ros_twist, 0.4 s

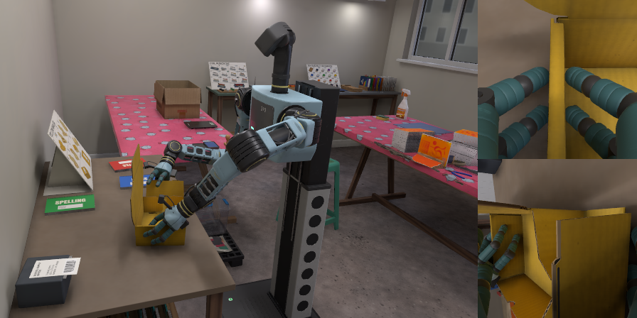R 485 -144 73, 48 70 -53, -13 -54 -83, 112, tips 18 -66 131, 19 66 131, -19 67 130, -19 -66 131. L 538 121 40, 74 -16 -66, -24 -97 -3, 11, tips 19 13 131, 19 -14 131, -19 -13 131, -19 14 131. Base. Camera 703 1252 729, -36 -87 -34, -93 36 6

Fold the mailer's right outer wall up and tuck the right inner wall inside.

right_twist: {linear: {x: 0.000, y: 0.000, z: 0.000}, angular: {x: 0.00, y: 0.00, z: 0.00}}
right_gripper: {position: 0.112}
right_thumb: {thumb_x: 0.000, thumb_y: 0.000, thumb_z: 0.000}
right_index: {index_x: 0.000, index_y: 0.000, index_z: 0.000}
right_middle: {middle_x: 0.000, middle_y: 0.000, middle_z: 0.000}
right_ring: {ring_x: 0.000, ring_y: 0.000, ring_z: 0.000}
left_twist: {linear: {x: 0.000, y: 0.000, z: 0.000}, angular: {x: 0.00, y: 0.00, z: 0.00}}
left_gripper: {position: 0.000}
left_thumb: {thumb_x: 0.000, thumb_y: -0.024, thumb_z: -0.010}
left_index: {index_x: 0.000, index_y: 0.037, index_z: -0.016}
left_middle: {middle_x: 0.000, middle_y: 0.037, middle_z: -0.018}
left_ring: {ring_x: 0.000, ring_y: -0.031, ring_z: -0.016}
cmd_vel: {linear: {x: 0.000, y: 0.000}, angular: {z: 0.000}}
